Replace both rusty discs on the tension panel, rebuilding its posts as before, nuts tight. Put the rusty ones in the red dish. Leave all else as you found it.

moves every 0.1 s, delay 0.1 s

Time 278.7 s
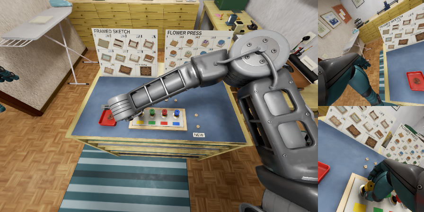C558 R479626318500600500509500600034t515523625i524571626m507571625r490540566e562543302 L401559294501600500540499409096t515512623i521394624m504394625r487393622e382561202 E476558

R501500500500447500500
R501500500500447501500
R501500500499451501500
R501500501499457501500
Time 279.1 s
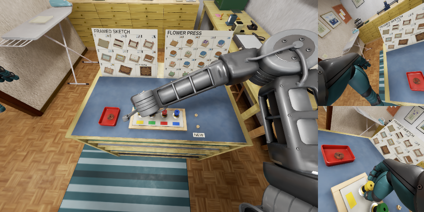C558 R479626318501600500438500578034t515523625i524571626m507571625r490540566e581546303 L401559294501600500540499409096t515512623i521394624m504394625r487393622e382561202 E476558

R500500501500462500500
R500500501500469500500
R499500501500476501500e507504500
R500500501500486501500
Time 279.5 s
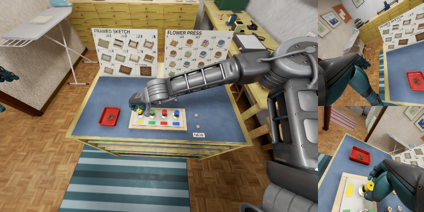C558 R479626318501600500408501539034t515523625i524571626m507571625r490540566e587548303 L401559294501600500540499409096t515512623i521394624m504394625r487393622e382561202 E476558

R500500501500494500500
R500500500
hold
Rt500504500i500495500m500496500
